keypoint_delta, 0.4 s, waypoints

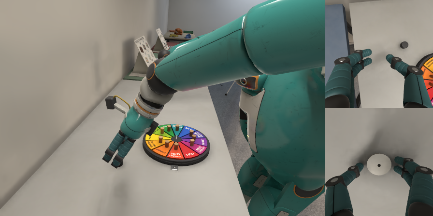R 22 444 1142, 0 100 1, 70 -1 71, 69, tips 0 -44 145, 12 42 146, -12 42 146. L -91 319 429, -44 89 13, 27 -1 96, 32, tips 0 25 146, 12 -24 146, -12 -24 147. Base. Camera 460, 2 41 91, 100 -5 0

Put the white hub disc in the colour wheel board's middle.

R500505502513500509488502484t500505500i500495500m500495500 L499500501503500504499500495t500500500i500500500m500500500 B500500500
